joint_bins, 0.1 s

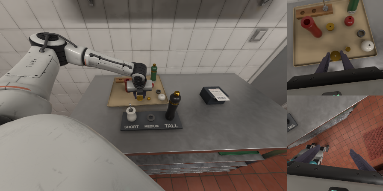R joints -21 126 41 98 -55 98 -150, 396 -351 324, 0 0 -100, 0 -100 0, 128. L joints 106 56 -120 111 68 -73 -80, 500 342 60, 30 25 -92, 64 -77 0, 43. Torso joints 390. Base. Head 36 43. Camera 137 49 504, 59 43 -68, 59 -81 0

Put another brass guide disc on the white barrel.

128 128 128 128 128 128 128 255 138 127 131 133 139 116 138 66 127 128 128 128 128 128
